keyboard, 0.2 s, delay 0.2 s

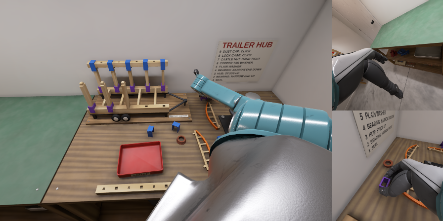R 223 530 678, -16 81 57, 99 16 6, 30, tips 15 23 125, 22 68 126, 4 69 126. L -562 320 -144, 0 100 0, 81 0 -58, 96, tips 15 12 123, 21 -106 124, 4 -106 125. Base. Head -54 44. Camera 562, 0 69 72, 100 0 0

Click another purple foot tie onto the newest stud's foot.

R> x18 thumb 2 15 -6 index 0 -9 -3 middle 0 -5 -1
